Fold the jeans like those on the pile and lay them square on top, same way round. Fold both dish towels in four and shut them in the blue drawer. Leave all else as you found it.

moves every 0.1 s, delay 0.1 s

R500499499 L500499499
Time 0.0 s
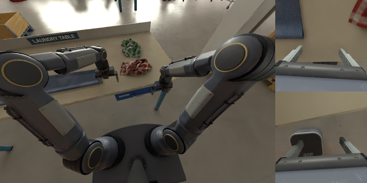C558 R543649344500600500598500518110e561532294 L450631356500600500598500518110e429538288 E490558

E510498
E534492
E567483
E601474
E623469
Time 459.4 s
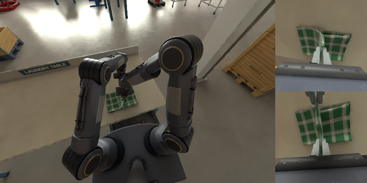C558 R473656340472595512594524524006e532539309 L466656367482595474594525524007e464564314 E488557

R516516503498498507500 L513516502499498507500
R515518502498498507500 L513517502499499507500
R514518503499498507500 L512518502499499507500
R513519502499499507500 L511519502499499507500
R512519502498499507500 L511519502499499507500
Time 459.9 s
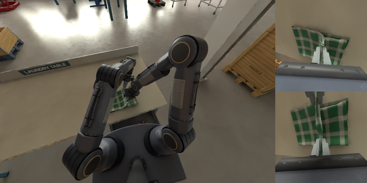C558 R480665342460591509589536526006e543546321 L472665369471591472589537526006e473575318 E488557

R511520501498499507500 L511519501499499507500
R511520502499499507500 L510519501499499506500
R510520501499499506500 L508520501499499506500
R509519501499499506500 L507520501499499506500
R506515501500500505500 L506516500500499505500
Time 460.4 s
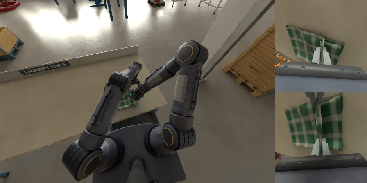C558 R486676344450586505584547526006e556559332 L478676370461587469584547526006e480590321 E488557

R504511500500500504500 L504511500500500503500
R501506499 L501505499
R500502499500500500528 L499502499500500500527
L499500499500500500500
hold
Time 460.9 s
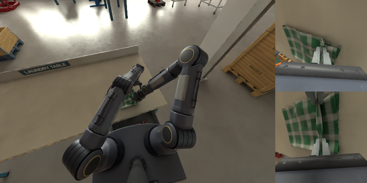C558 R487679344447585505583550526006e560563335 L479679370458585469583550526010e481595321 E488557

hold
hold
hold
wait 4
L498499498
R499500499
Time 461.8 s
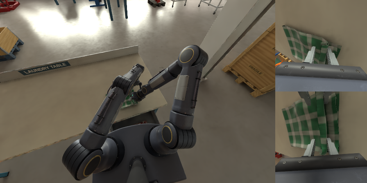C558 R487679344447585505583550526034e560563335 L478679370458585468583550526033e481595321 E488557

hold
hold
hold
R499500498501500497500 L499500499501500497500
R499500499502499493503 L499500499502500493503
R498501499503499490500 L499500498503499490500
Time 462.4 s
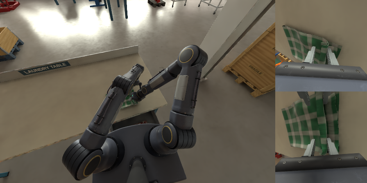C558 R487679344449586506584548527034e554561334 L478679370460586469584548526033e480592321 E488557

R499501499504500487500 L500501498503499487504
R500501499504500486500 L501501499504500486500
R500500500504500486500 L500501499504500486500
R501502500504500486500 L500501498504499486500
R501502499505500485500 L501501498503499485500
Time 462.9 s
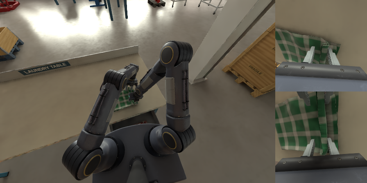C558 R487680344469594511592526529037e528551324 L479680370481595474592526529037e472581321 E488557

R500501499505500486500 L501501499503500486500
R500501500505500486500 L501501499504500486500
R502501500505500486500 L502501499504500486500
R503501500504500486500 L503500499504500486500
R505500501503500491500 L505500500502500491500
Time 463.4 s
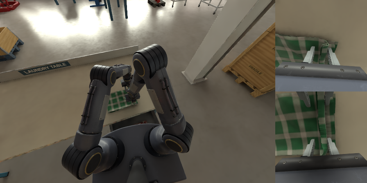C558 R488681344494598520595500531037e505550309 L480681370506598481595500530037e460575321 E488557

R509500502502500495500 L509500502501500495500
R515499503 L515500503
R518500504500500498500 L518500504501500498500
R520500504 L519499504
R519499504501500499500 L518499505
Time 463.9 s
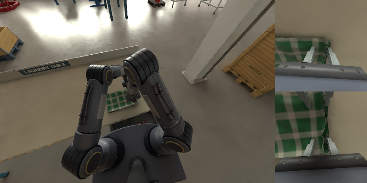C558 R494681346501598522595492531037e504551309 L486681372514597483595492530037e460577322 E488557

R518499504 L519499504
R517499504 L518499504
R516499504 L516499504
R514498504 L513499503
R511495502 L511495502
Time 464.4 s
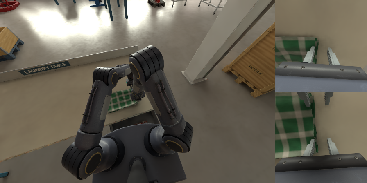C558 R503681349502597522595491531037e509550312 L495681374514597483595492530037e465581323 E488557

R508491501 L508491502
R506486500 L506485502
R504482500 L504482501
R502482499 L502482500
R500483498 L499483499
